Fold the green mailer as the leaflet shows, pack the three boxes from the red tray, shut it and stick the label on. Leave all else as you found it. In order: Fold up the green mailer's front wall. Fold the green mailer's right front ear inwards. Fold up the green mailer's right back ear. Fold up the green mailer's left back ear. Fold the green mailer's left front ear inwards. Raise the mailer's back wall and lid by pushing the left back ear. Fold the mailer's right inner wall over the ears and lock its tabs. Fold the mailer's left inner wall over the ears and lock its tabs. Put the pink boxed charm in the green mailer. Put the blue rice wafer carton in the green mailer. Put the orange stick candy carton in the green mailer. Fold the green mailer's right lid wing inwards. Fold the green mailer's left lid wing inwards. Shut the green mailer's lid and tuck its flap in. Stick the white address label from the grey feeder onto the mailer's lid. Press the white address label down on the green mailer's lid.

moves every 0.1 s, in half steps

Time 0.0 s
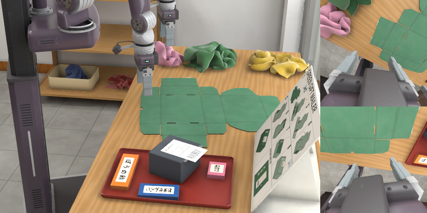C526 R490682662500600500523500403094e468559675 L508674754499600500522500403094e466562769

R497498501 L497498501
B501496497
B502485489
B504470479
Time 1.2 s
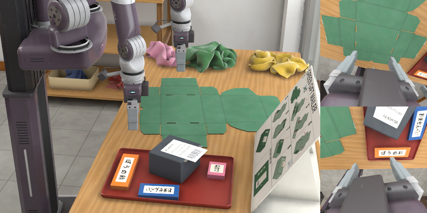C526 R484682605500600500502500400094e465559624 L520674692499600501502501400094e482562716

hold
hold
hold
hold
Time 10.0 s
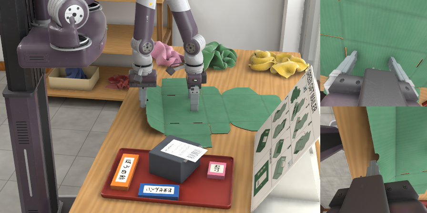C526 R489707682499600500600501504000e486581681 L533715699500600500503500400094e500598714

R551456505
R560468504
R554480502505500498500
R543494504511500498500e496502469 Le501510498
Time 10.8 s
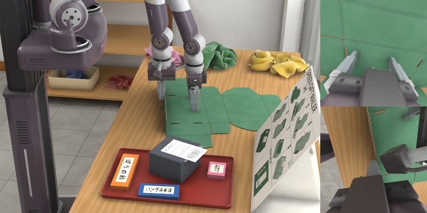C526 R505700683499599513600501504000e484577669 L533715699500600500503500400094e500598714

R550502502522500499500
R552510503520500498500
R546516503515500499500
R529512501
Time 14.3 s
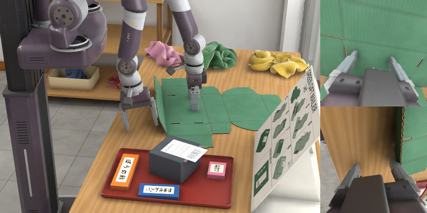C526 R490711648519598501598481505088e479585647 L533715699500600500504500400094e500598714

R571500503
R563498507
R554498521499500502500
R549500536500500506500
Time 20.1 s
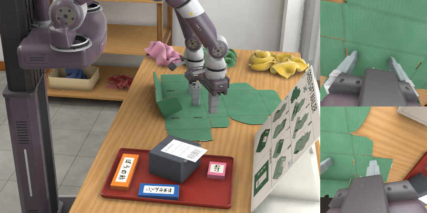C526 R547699653499600500533501405000e501591652 L534715709500600500507500400094e502597721

R549558487499552497500
R530574491499532497500
R514560496
R504536499501504498500
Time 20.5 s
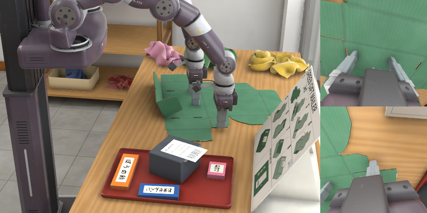C526 R555712651499600500507500400000e506606651 L534715709500600500507500400094e502597721

R500522500
R500520500
hold
hold
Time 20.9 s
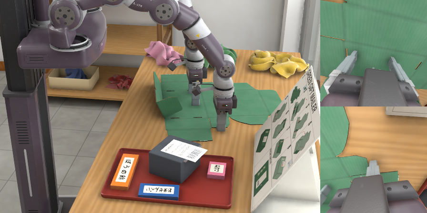C526 R555715651500600500506500400000e506609651 L534715709500600500507500400094e502597721

R498506512
R497506520
R498504518
R498502512
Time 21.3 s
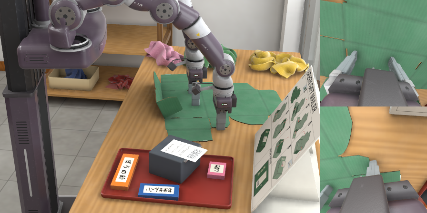C526 R555715653500600500506500400000e506608652 L534715709500600500507500400094e502597721

R497494508
R497484509
R498470512
R498460518
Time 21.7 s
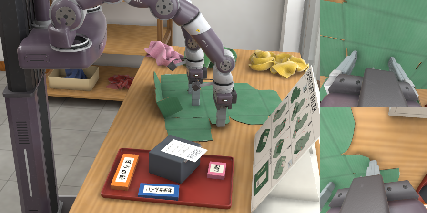C526 R555712653500600500506500400000e506605653 L534715709500600500507500400094e502597721

R497456527
R497462528
R498494499
R500532468
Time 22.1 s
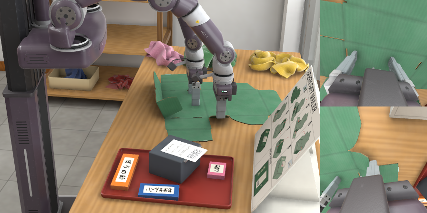C526 R554706654500600500506500400000e505600654 L534715709500600500507500400094e502597720

R500554468
R500554487
R499534508
R499508521
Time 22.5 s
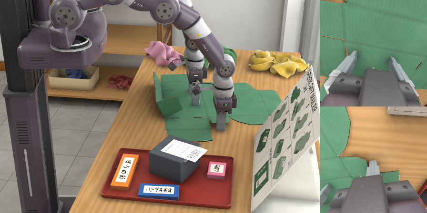C526 R554715652500600500506500400000e506608652 L534715709500600500507500400094e502597721

R499486523
R499470521
R499458529
R499452540
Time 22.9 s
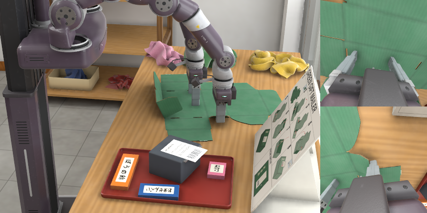C526 R554708657500600500506500400000e506603654 L534715709500600500507500400094e503597721

R497460552
R496474560
R496482566512500502500
R497486571523500501500
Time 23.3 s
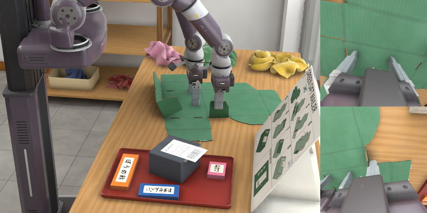C526 R553702670500600506506506400000e504597660 L534715709500600500507500400094e502597720

R499498571527500501500
R498514569529500501500
R497530558527500501500
R498540544521500501500
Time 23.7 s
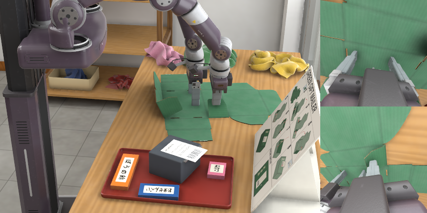C526 R553707683499597524506524403000e505601662 L534715709500600500507500400094e502597721

R499540529513500500500
R499534516
R499520508
hold
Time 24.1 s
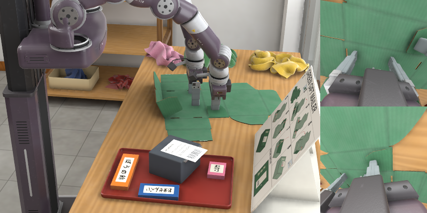C526 R552712686498596528506528404000e505608663 L534715709500600500507500400094e502597721

hold
R500474494492500499500
R501446484485500499500
R502434469481500500500
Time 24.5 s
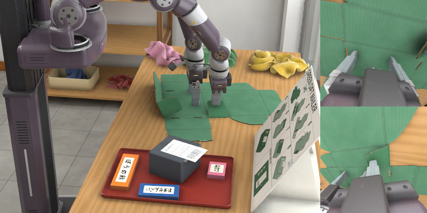C526 R553707684499597523506523403000e505602663 L534715709500600500507500400094e502597721

R504438453481500500500e486448493 L497512503501500498460
R503444442481500500500 L502486520501500498460
R496454444481500500540 L507458541500500500460
R456464474478500501540 L520456566500500500460
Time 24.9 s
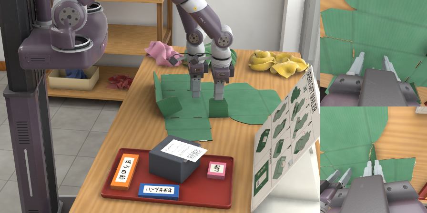C526 R552695673500600508506508400024e502592661 L536710715500600500507500400040e502593724

R418474510482500498540 L525474589500500500460
R414490549489500490540 L531488601500502500476
R429506571495500484540 L535494603
R451528570498500482515 L537496603
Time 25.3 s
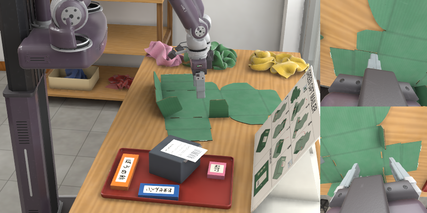C526 R536694683509600501506500400094e492581669 L542708736500600499506499400000e505591738

R465552558501500485500 L538500600
R478578533 L531518582503500499500
R490592511 L522534560
R496568501 L511534531
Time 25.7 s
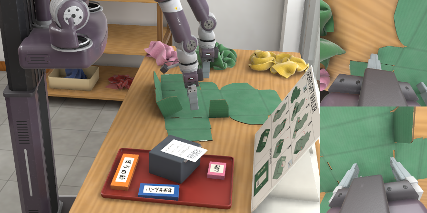C526 R533711690513599501506500400093e492592676 L548713753500600500506500400000e507597750

R499532497 L503526510
R499514497501500498500 L498518499
R496512499 L496516499
R496514499
